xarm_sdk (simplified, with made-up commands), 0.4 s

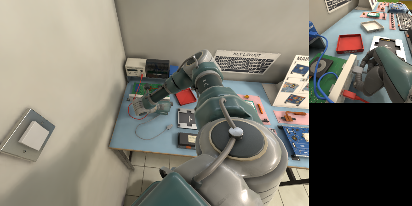R 417 -414 27, 37 -47 -80, -75 -66 4, 7, tips 19 31 107, 18 61 109, 7 45 63, -10 43 56, -22 41 51. Base. Head -42 55. Camera 108 -53 718, 42 -38 -82, -67 -74 0
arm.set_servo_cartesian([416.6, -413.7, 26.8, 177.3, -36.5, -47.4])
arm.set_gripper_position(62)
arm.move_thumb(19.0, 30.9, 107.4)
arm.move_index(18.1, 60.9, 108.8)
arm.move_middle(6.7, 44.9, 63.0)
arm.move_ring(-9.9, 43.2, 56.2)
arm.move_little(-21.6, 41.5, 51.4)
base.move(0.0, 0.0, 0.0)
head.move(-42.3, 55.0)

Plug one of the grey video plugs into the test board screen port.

arm.set_servo_cartesian([417.2, -413.3, 27.1, 177.1, -36.5, -47.7])
arm.set_gripper_position(82)
arm.move_thumb(18.8, 28.6, 107.6)
arm.move_index(18.3, 61.7, 108.9)
arm.move_middle(6.6, 44.9, 63.6)
arm.move_ring(-10.2, 43.4, 56.3)
arm.move_little(-21.4, 41.6, 52.0)
base.move(-0.2, 0.1, -0.1)
